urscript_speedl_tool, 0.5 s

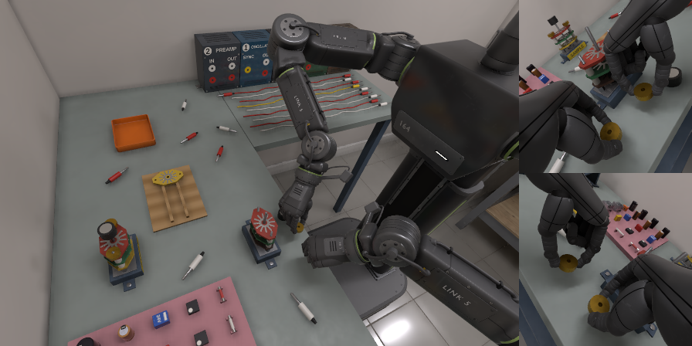R 149 562 349, 16 98 -15, -65 -2 -76, 10, tips 13 23 105, 13 55 106, 6 37 56, -8 34 50, -18 34 46. L 178 563 283, -1 97 24, 100 1 -1, 10, tips 12 -23 105, 13 -55 106, 5 -37 56, -8 -35 50, -18 -34 45. Base. Camera 619, 7 73 68, 100 -9 0

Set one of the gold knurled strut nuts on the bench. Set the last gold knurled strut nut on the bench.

speedl(in_tool([-0.013, -0.001, 0.056, 0.00, 0.00, 0.00]), a=5) # right
rq_move(255) # right
set_thumb([0.000, 0.000, 0.000]) # right
set_index([0.000, 0.000, 0.000]) # right
set_middle([0.000, 0.000, 0.000]) # right
set_ring([0.000, 0.000, 0.000]) # right
set_little([0.000, 0.000, 0.000]) # right
speedl(in_tool([-0.013, 0.000, 0.055, 0.00, 0.00, 0.00]), a=5) # left
rq_move(255) # left
set_thumb([0.002, -0.001, -0.001]) # left
set_index([0.000, 0.000, 0.000]) # left
set_middle([0.000, 0.000, 0.000]) # left
set_ring([0.000, -0.002, -0.002]) # left
set_little([0.000, 0.000, 0.000]) # left
set_base([0.000, 0.000, 0.000])
